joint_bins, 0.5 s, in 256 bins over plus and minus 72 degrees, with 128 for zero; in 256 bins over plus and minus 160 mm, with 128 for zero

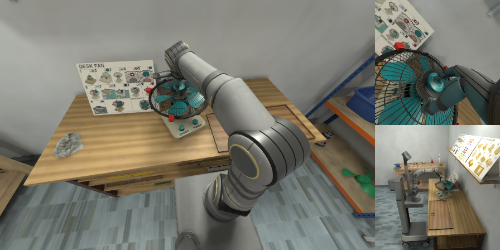R joints 21 -2 40 94 -19 53 33, 489 118 257, 2 0 -100, 99 -12 2, 62, tips 13 2 105, 20 77 106, 6 77 105. Torso joints 492. Base. Head -9 53. Camera 12 148 607, 60 -9 -79, -15 -99 0

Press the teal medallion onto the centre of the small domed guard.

128 128 128 130 127 126 129 198 128 128 128 128 128 128 128 128 128 128 128 128 128 128 128
